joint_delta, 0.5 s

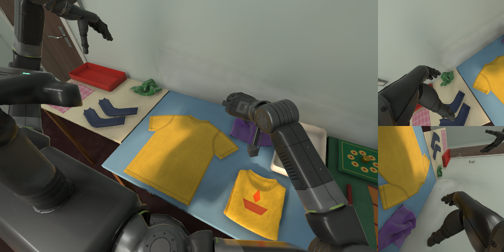R joints 87 69 -61 114 92 -54 -55, 520 -241 269, 71 -6 -70, 9 100 1, 96, tips 15 -12 123, 21 106 124, 4 106 125, -13 107 122, -28 104 102. L joints 113 49 -49 89 76 -115 32, 470 317 448, 0 0 -100, -100 0 0, 96, tips 15 12 123, 21 -106 124, 4 -106 125, -13 -107 122, -28 -104 102. Torso joints 240. Base. Camera 33 -304 725, 57 34 -74, 46 -89 -5

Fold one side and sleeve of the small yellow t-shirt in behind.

R493521492449679307632500t500500500i500500500r500500500l500500500 B500500500
